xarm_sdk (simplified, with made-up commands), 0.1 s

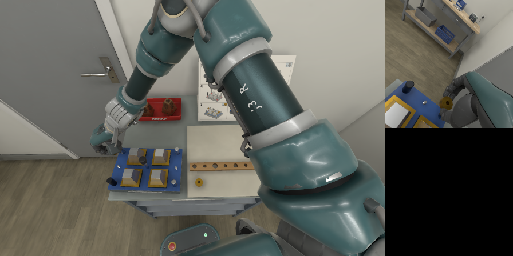R 457 185 127, 1 1 -100, 22 98 1, 22, tips 15 27 124, 23 63 125, 6 64 125, -10 43 56, -22 42 51. Base. Head -16 55. Camera 123 -19 649, 55 -16 -82, -27 -96 0
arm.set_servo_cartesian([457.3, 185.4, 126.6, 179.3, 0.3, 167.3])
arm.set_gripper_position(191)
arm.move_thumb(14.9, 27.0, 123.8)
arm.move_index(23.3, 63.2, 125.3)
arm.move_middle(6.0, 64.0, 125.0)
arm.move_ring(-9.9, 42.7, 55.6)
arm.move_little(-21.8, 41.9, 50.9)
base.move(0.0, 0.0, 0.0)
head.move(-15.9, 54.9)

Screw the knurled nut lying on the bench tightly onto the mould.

arm.set_servo_cartesian([437.8, 191.2, 109.3, 179.8, 0.2, 178.8])
arm.set_gripper_position(58)
arm.move_thumb(15.9, 38.8, 121.0)
arm.move_index(23.2, 58.0, 123.3)
arm.move_middle(5.7, 57.5, 122.9)
arm.move_ring(-10.0, 43.0, 55.2)
arm.move_little(-21.5, 41.9, 50.9)
base.move(0.0, 0.1, 0.0)
